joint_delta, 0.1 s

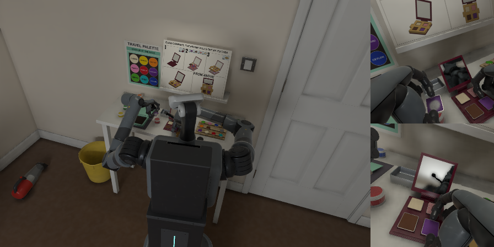R joints 74 27 -67 87 -138 76 -78, 572 119 8, 6 34 -94, 95 -32 -5, 15, tips 18 24 108, 26 66 109, 6 44 69, -13 41 60. L joints 20 34 6 111 60 -80 13, 602 249 82, 4 -44 -90, -96 24 -16, 13, tips 17 -25 108, 26 -65 109, 6 -44 69, -13 -41 60. Torso joints 480. Base. Camera -677 -51 1021, 79 7 -61, 13 -99 6

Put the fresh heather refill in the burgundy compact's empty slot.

R502500501499503501498501t500500500i500501501m500500500r500500500 L500500500499500500500496t500497499i500503499m500500500r500500500 B500500500
